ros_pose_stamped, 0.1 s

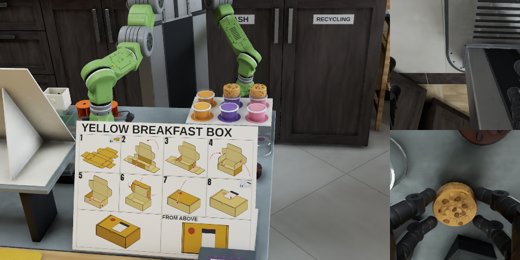R 386 -555 812, -4 -8 -100, 94 -35 -1, 41, tips 19 -28 147, 18 29 147, -18 29 147, -18 -30 147. L 77 189 599, -25 0 -97, 0 -100 0, 126, tips 18 74 147, 18 -74 147, -18 -74 147, -18 74 147. Base. Camera 1596 -1004 1604, -73 47 -50, 56 83 -5
right_pose: {position: {x: 0.3860, y: -0.5545, z: 0.8124}, orientation: {x: 0.821, y: 0.569, z: -0.038, w: 0.022}}
right_gripper: {position: 0.0412}
right_thumb: {thumb_x: 0.0188, thumb_y: -0.0281, thumb_z: 0.1465}
right_index: {index_x: 0.0184, index_y: 0.0291, index_z: 0.1470}
right_middle: {middle_x: -0.0184, middle_y: 0.0291, middle_z: 0.1470}
right_ring: {ring_x: -0.0184, ring_y: -0.0300, ring_z: 0.1471}
left_pose: {position: {x: 0.0768, y: 0.1885, z: 0.5986}, orientation: {x: -0.992, y: -0.002, z: 0.127, w: 0.000}}
left_gripper: {position: 0.1261}
left_thumb: {thumb_x: 0.0184, thumb_y: 0.0740, thumb_z: 0.1466}
left_index: {index_x: 0.0184, index_y: -0.0741, index_z: 0.1465}
left_middle: {middle_x: -0.0184, middle_y: -0.0741, middle_z: 0.1465}
left_ring: {ring_x: -0.0184, ring_y: 0.0741, ring_z: 0.1465}
base: {forward: 0.0000, left: 0.0000, turn_left: 0.000}

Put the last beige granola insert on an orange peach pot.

right_pose: {position: {x: 0.3861, y: -0.5544, z: 0.8057}, orientation: {x: 0.821, y: 0.570, z: -0.038, w: 0.023}}
right_gripper: {position: 0.0194}
right_thumb: {thumb_x: 0.0188, thumb_y: -0.0211, thumb_z: 0.1465}
right_index: {index_x: 0.0184, index_y: 0.0202, index_z: 0.1465}
right_middle: {middle_x: -0.0184, middle_y: 0.0202, middle_z: 0.1465}
right_ring: {ring_x: -0.0184, ring_y: -0.0213, ring_z: 0.1465}
left_pose: {position: {x: 0.0767, y: 0.1885, z: 0.5986}, orientation: {x: -0.992, y: -0.002, z: 0.127, w: 0.000}}
